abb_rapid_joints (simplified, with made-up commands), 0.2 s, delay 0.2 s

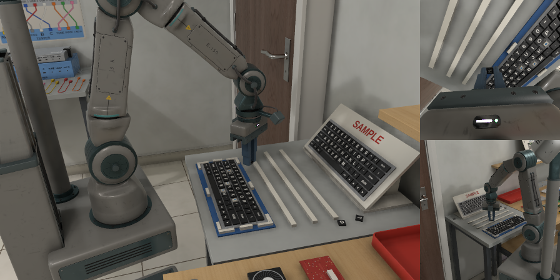R joints 1 7 -14 127 2 46 48, 410 -87 50, 1 0 -100, -90 -43 -1, 16. Torso joints 346. Base. Camera -25 -799 518, 37 82 -44, 90 -43 -5
MoveAbsJ [1.2,6.8,-13.5,127.4,2.5,45.7,48.0], v10, fine, tool0;
g_MoveTo 15.8;
Set_torso [345.8];
Set_base [0.0,0.0,0.0];

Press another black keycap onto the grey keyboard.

MoveAbsJ [5.7,-1.7,-20.3,140.0,-0.4,41.5,73.2], v300, fine, tool0;
g_MoveTo 12.5;
